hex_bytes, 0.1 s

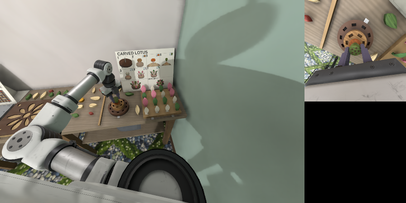R -238 490 444, -1 100 0, 60 0 80, 32. Base. Camera 1389, 0 76 65, 100 0 0

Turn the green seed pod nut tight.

8008008007FF8018E3FF8800800800
